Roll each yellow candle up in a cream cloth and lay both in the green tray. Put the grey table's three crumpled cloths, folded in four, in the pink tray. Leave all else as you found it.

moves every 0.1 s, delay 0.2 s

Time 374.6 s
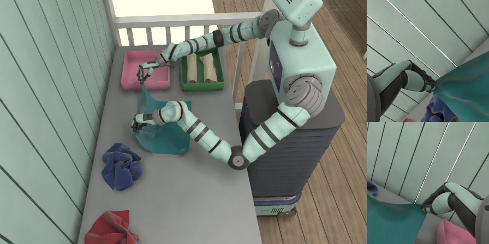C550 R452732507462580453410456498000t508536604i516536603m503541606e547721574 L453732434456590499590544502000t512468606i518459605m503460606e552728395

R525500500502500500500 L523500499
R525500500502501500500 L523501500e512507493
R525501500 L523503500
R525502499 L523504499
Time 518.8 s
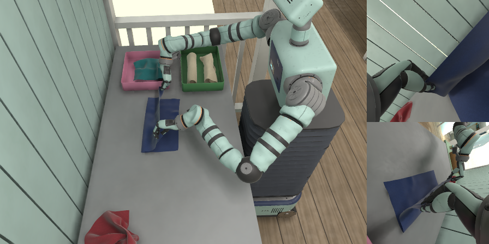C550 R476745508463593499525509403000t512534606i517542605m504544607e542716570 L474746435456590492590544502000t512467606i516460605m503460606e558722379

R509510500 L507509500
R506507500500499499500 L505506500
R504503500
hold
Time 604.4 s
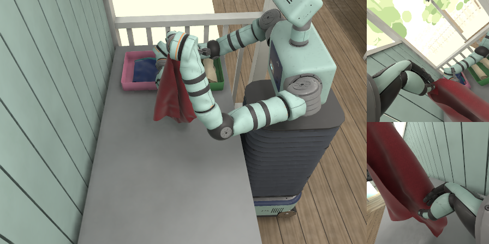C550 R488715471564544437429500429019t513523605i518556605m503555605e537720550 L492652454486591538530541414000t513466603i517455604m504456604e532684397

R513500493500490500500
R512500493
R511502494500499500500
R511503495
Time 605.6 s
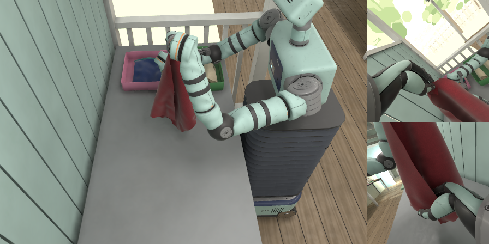C550 R500719464575544451446500416019t513523605i518556605m503555605e538722543 L492652454486591538530541414000t513466603i517455604m504456604e532684397

hold
hold
hold
R501498502
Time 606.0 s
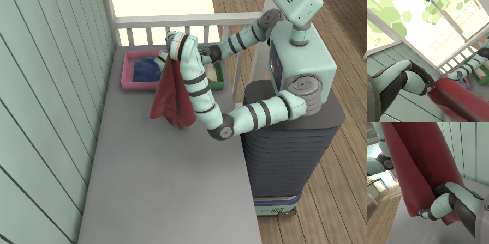C550 R500719464575544451446500416019t513523605i518556605m503555605e538722543 L492652454486591538530541414000t513466603i517455604m504456604e532684397

hold
hold
hold
hold
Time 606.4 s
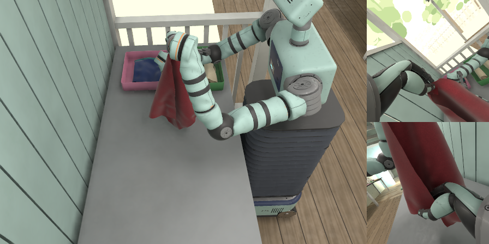C550 R500719464575544451446500416019t513523605i518556605m503555605e538722544 L492652454486591538530541414000t513466603i517455604m504456604e532684397

hold
hold
hold
hold
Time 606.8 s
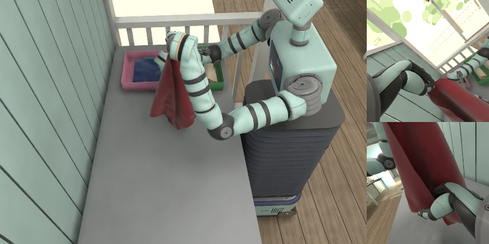C550 R500719464575544451446500416019t513523605i518556605m503555605e538722544 L492652454486591538530541414000t513466603i517455604m504456604e532684397

hold
hold
hold
hold
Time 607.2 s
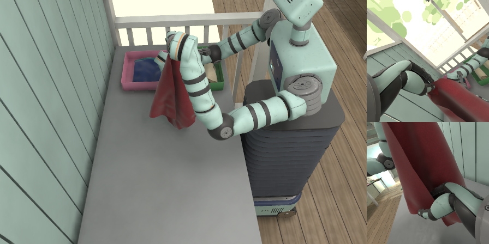C550 R500719464575544451446500416019t513523605i518556605m503555605e538722544 L492652454486591538530541414000t513466603i517455604m504456604e532684397

hold
hold
hold
R500499501t500502500i500498500m500498500
R498498502t500506499i500497500
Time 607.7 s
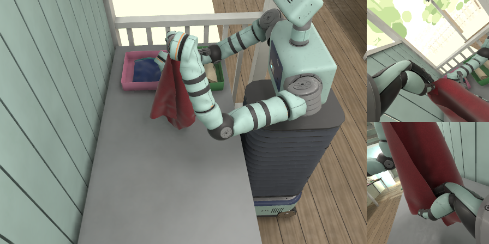C550 R500719464575544451446500416019t513523605i518556605m503555605e538722544 L492652454486591538530541414000t513466603i517455604m504456604e532684397

R497498504t500502500i500498500
R496498505
R495498505
R495498505
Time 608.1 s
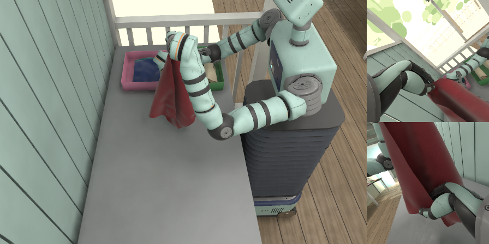C550 R498719465575544451446500416014t513526605i518553605m503554605e538721544 L492652454486591538530541414000t513466603i517455604m504456604e532684397

R496498504
R497498503
hold
hold
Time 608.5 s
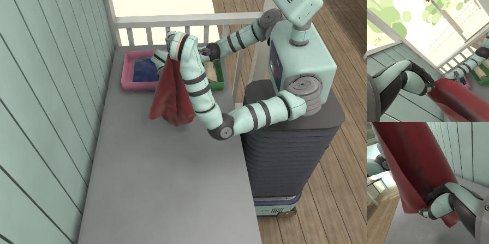C550 R496719467576544451446500416015t513526605i518553605m503554605e537719544 L492652454486591538530541414000t513466603i517455604m504456604e532684397

hold
hold
hold
hold
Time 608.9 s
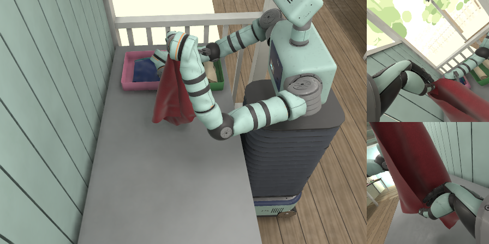C550 R496719467575544451446500416015t513526605i518553605m503554605e537719544 L492652454486591538530541414000t513466603i517455604m504456604e532684397

hold
hold
hold
hold
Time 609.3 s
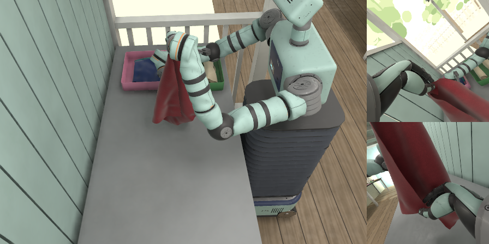C550 R496719467575544451446500416015t513526605i518553605m503554605e537719544 L492652454486591538530541414000t513466603i517455604m504456604e532684397

hold
hold
hold
hold
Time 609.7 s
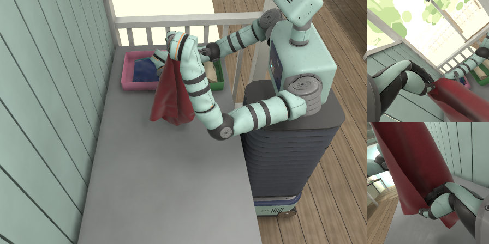C550 R496719467575544451446500416015t513526605i518553605m503554605e537719544 L492652454486591538530541414000t513466603i517455604m504456604e532684397

hold
hold
hold
hold
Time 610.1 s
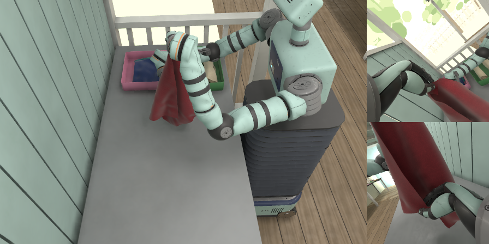C550 R496719467575544451446500416015t513526605i518553605m503554605e537719544 L492652454486591538530541414000t513466603i517455604m504456604e532684397

hold
hold
hold
hold
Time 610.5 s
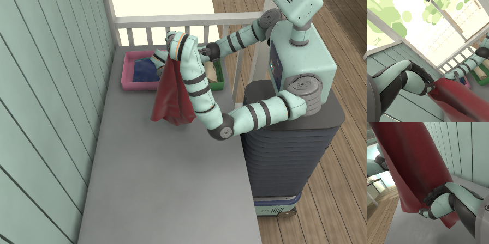C550 R496719467575544451446500416015t513526605i518553605m503554605e537719544 L492652454486591538530541414000t513466603i517455604m504456604e532684397

hold
hold
hold
hold
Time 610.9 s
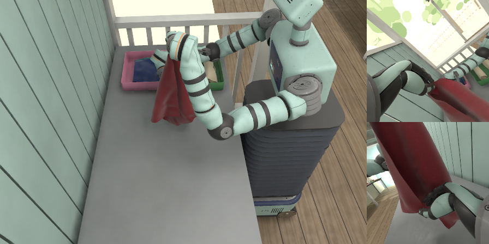C550 R496719467575544451446500416015t513526605i518553605m503554605e537719544 L492652454486591538530541414000t513466603i517455604m504456604e532684397

hold
hold
hold
hold
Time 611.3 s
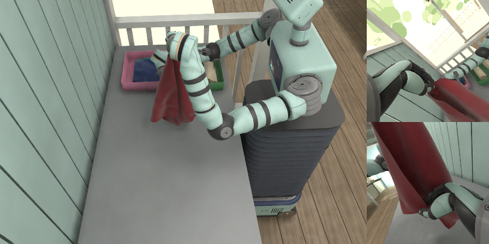C550 R496719467575544451446500416015t513526605i518553605m503554605e537719544 L492652454486591538530541414000t513466603i517455604m504456604e532684397

hold
hold
hold
hold
hold
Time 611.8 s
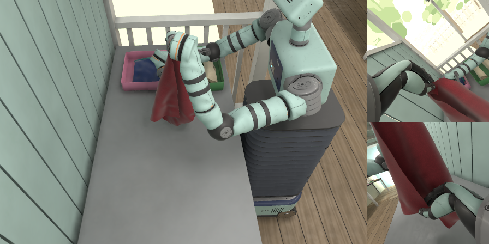C550 R496719467575544451446500416015t513526605i518553605m503554605e537719544 L492652454486591538530541414000t513466603i517455604m504456604e532684397

hold
hold
hold
hold
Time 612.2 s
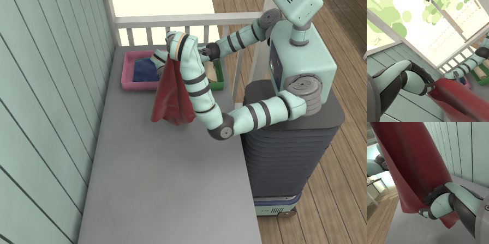C550 R496719467575544451446500416015t513526605i518553605m503554605e537719544 L492652454486591538530541414000t513466603i517455604m504456604e532684397

hold
R502499500
R503499499
R505499498
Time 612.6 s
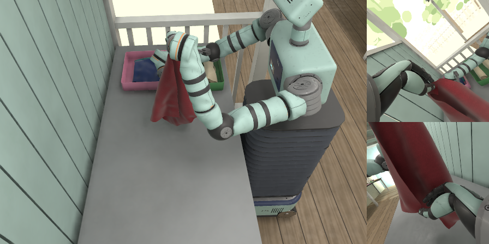C550 R496719467575544451446500416015t513526605i518553605m503554605e537719544 L492652454486591538530541414000t513466603i517455604m504456604e532684397

R505500498
R505500498
R506500498
R505500498
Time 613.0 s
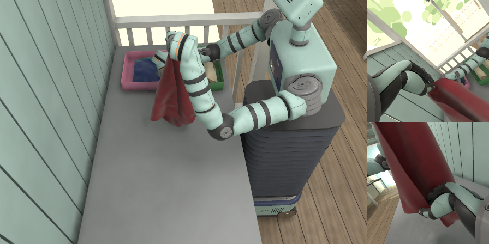C550 R497719466575544451445500416015t513526605i518553605m503554605e537720544 L492652454486591538530541414000t513466603i517455604m504456604e532684397

R504499499
hold
hold
hold
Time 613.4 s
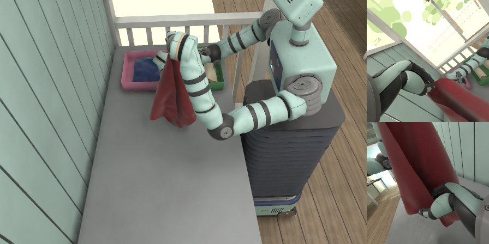C550 R499720465575544451446500416015t513526605i518553605m503554605e538721544 L492652454486591538530541414000t513466603i517455604m504456604e532684397

hold
hold
hold
hold
